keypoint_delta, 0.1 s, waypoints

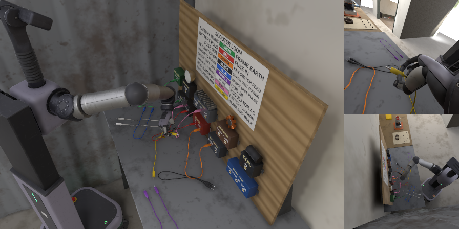R -4 906 921, 39 87 -31, -62 0 -79, 1, tips 14 28 90, 17 47 91, 5 38 53, -8 35 48. Base. Camera 1062, 0 65 76, 100 0 0

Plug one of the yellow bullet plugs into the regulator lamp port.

R490439537511502546529502546t503512493i501490494m500500500r500501499 B500500500
